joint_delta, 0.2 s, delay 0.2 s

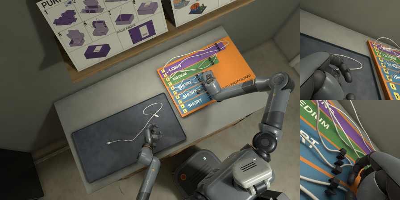R joints 82 81 -119 117 35 -61 103, 539 -374 26, -11 -22 -97, 89 -46 0, 4, tips 18 32 107, 25 61 109, 6 44 75, -13 41 67. L joints 23 74 -56 128 43 -16 95, 485 79 83, -12 -84 -53, -98 2 19, 10, tips 17 -28 107, 26 -64 109, 6 -44 75, -13 -40 67. Torso joints 649. Base. Camera 286 218 1508, 25 -14 -96, -63 -77 -5

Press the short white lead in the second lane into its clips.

R540527494527530488472503t500498500i500502501m500499499r500500500 L499500500500499501500501t500500500i500500500m500500499r500500500
